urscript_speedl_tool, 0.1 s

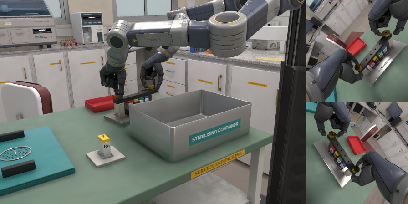R -11 247 1011, 0 100 0, -94 0 34, 20, tips 15 23 124, 14 73 125, 7 44 74, -10 40 66, -21 39 59. L -129 248 897, 1 100 0, 42 0 -91, 19, tips 15 -23 124, 15 -72 125, 7 -44 74, -10 -40 66, -21 -39 60. Base. Camera 347, -1 30 95, 100 3 0

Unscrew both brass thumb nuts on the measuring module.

speedl(in_tool([-0.002, 0.007, 0.001, 0.00, 0.00, 0.00]), a=5) # right
rq_move(204) # right
set_thumb([0.000, 0.000, 0.000]) # right
set_index([0.011, -0.027, 0.001]) # right
set_middle([0.000, 0.000, 0.000]) # right
set_ring([0.000, 0.000, 0.000]) # right
set_little([0.000, 0.000, 0.000]) # right
speedl(in_tool([0.003, -0.005, -0.005, 0.00, 0.00, 0.00]), a=5) # left
rq_move(206) # left
set_thumb([0.000, 0.000, 0.000]) # left
set_index([0.000, 0.000, 0.000]) # left
set_middle([0.000, 0.000, 0.000]) # left
set_ring([0.000, 0.000, 0.000]) # left
set_little([0.000, 0.000, 0.000]) # left
set_base([0.000, 0.000, 0.00])
